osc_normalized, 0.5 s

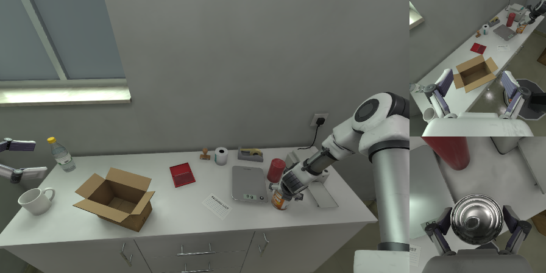R 506 -498 69, 32 -28 -91, -67 -75 0, 96. L 549 276 457, 46 -68 -58, -87 -48 -12, 96. Camera 140 -24 764, 76 -22 -61, -27 -96 0

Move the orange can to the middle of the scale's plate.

[0.000, 0.002, 0.001, 0.000, 0.000, 0.000, -0.15, -0.005, 0.002, 0.001, 0.000, 0.000, 0.000, -1.00]
